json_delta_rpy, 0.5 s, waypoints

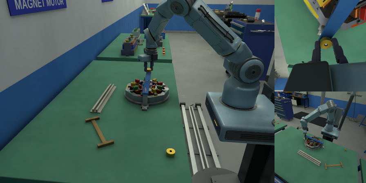R 488 -227 105, 0 0 -100, 81 58 0, 28. Base. Camera 450 920 498, 9 -90 -43, -99 -10 1

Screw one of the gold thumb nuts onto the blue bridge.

{"arm": {"position": {"x": -1.9, "y": 3.7, "z": 0.0}, "rotation": {"roll": 0.0, "pitch": 0.0, "yaw": -16.7}, "grip": 0.00}}
